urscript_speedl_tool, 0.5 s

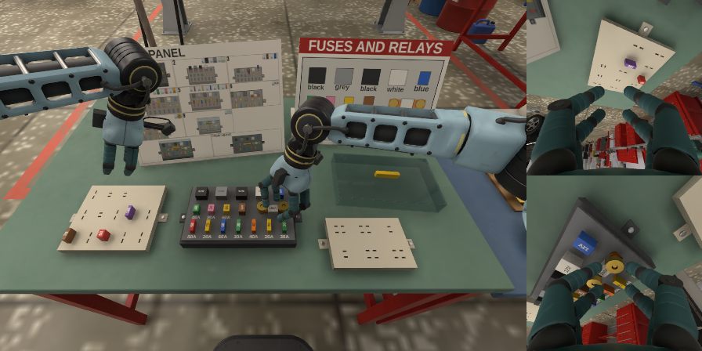R 37 470 281, -22 95 -20, 67 0 -74, 30, tips 18 -24 131, 19 23 131, -19 23 131, -19 -23 131. L -313 384 338, -47 87 -17, 35 0 -94, 25, tips 19 20 131, 19 -21 131, -19 -21 131, -19 20 131. Base. Head 0 52. Camera 544, 0 78 62, 100 0 0

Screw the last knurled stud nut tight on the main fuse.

speedl(in_tool([0.013, 0.028, -0.005, -0.62, 0.00, -1.92]), a=5) # right
rq_move(185) # right
set_thumb([0.000, 0.000, 0.000]) # right
set_index([0.000, 0.000, 0.000]) # right
set_middle([0.000, 0.000, 0.000]) # right
set_ring([0.000, 0.000, 0.000]) # right
speedl(in_tool([0.000, 0.000, 0.000, 0.00, 0.00, 0.00]), a=5) # left
rq_move(199) # left
set_thumb([0.000, 0.000, 0.000]) # left
set_index([0.000, 0.000, 0.000]) # left
set_middle([0.000, 0.000, 0.000]) # left
set_ring([0.000, 0.000, 0.000]) # left
set_base([0.000, 0.000, 0.000])
set_head([0.00, 0.00])
